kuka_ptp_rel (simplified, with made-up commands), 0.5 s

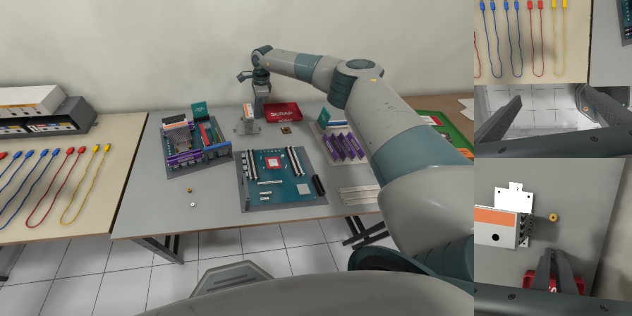R joints 86 24 -96 53 -88 81 -55, 785 -245 14, 0 0 -100, 100 -10 0, 10. L joints -2 117 14 113 -61 89 -151, 426 492 306, 0 0 -100, 3 -100 0, 128. Torso joints 621. Base. Head -12 52. Camera 129 -14 559, 60 -12 -79, -20 -98 0

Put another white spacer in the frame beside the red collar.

R: PTP_REL {A1 2.04, A2 1.12, A3 0.33, A4 2.73, A5 0.50, A6 1.89, A7 1.51}
R: GRIP(0.0)
L: PTP_REL {A1 0.08, A2 -0.05, A3 -0.04, A4 0.03, A5 -0.02, A6 0.03, A7 0.01}
